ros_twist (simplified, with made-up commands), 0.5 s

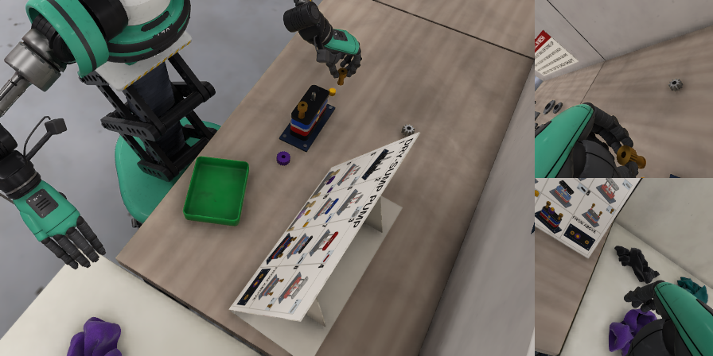R 462 -480 208, 0 0 -100, 100 0 0, 96, tips 15 -12 123, 21 106 124, 4 106 125, -13 107 122, -28 104 102. L 542 245 136, 3 8 -100, -56 -83 -8, 16, tips 15 -31 124, 21 -63 125, 4 -62 126, -13 -57 122, -28 -59 109. Base. Camera 953 -508 997, -34 39 -86, 74 67 1

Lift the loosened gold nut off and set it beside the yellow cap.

right_twist: {linear: {x: 0.000, y: 0.000, z: 0.000}, angular: {x: 0.00, y: 0.00, z: 0.00}}
right_gripper: {position: 0.096}
right_thumb: {thumb_x: 0.000, thumb_y: 0.000, thumb_z: 0.000}
right_index: {index_x: 0.000, index_y: 0.000, index_z: 0.000}
right_middle: {middle_x: 0.000, middle_y: 0.000, middle_z: 0.000}
right_ring: {ring_x: 0.000, ring_y: 0.000, ring_z: 0.000}
right_little: {little_x: 0.000, little_y: 0.000, little_z: 0.000}
left_twist: {linear: {x: 0.021, y: 0.039, z: -0.074}, angular: {x: 0.00, y: -0.01, z: -0.69}}
left_gripper: {position: 0.001}
left_thumb: {thumb_x: 0.000, thumb_y: 0.000, thumb_z: 0.000}
left_index: {index_x: 0.000, index_y: 0.000, index_z: 0.000}
left_middle: {middle_x: 0.000, middle_y: 0.000, middle_z: 0.000}
left_ring: {ring_x: 0.000, ring_y: 0.000, ring_z: 0.000}
left_little: {little_x: 0.000, little_y: 0.000, little_z: 0.000}
cmd_vel: {linear: {x: 0.000, y: 0.000}, angular: {z: 0.000}}
